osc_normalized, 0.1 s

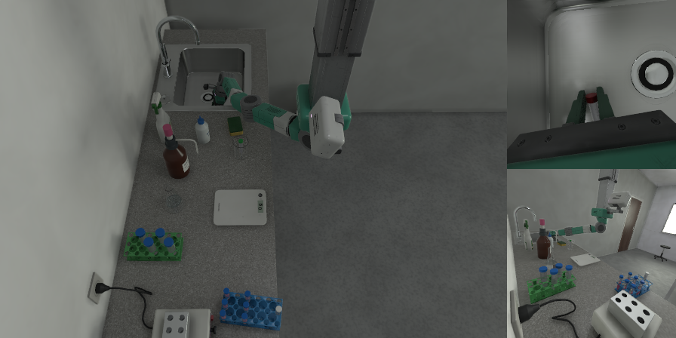R -519 -476 769, 7 -40 -91, -98 -18 0, 20. Base. Camera 974 -267 2329, -57 1 -82, 1 100 0

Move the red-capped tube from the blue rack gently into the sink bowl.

[0.000, 0.000, 0.000, 0.000, 0.000, 0.000, 0.75, 0.000, 0.000, 0.000]
